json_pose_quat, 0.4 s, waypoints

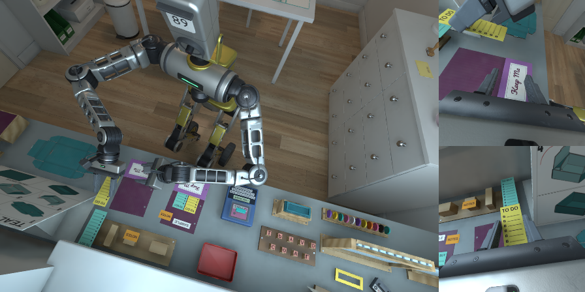R 598 -49 91, 72 21 -66, 29 -96 0, 46. L 471 1 47, 25 -78 -57, -95 -31 0, 56. Base. Camera 567 335 852, -41 -15 -90, -50 86 9
{"right": {"position": [0.598, -0.049, 0.091], "rotation": [0.058, -0.901, -0.133, -0.410], "gripper": 0.046}, "left": {"position": [0.471, 0.001, 0.047], "rotation": [0.274, 0.716, -0.521, 0.375], "gripper": 0.056}, "base": [0.000, 0.000, 0.000]}

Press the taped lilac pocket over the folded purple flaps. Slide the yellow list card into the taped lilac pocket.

{"right": {"position": [0.596, -0.041, 0.089], "gripper": 0.044}, "left": {"position": [0.537, 0.059, 0.053], "rotation": [0.276, 0.713, -0.520, 0.380], "gripper": 0.000}}
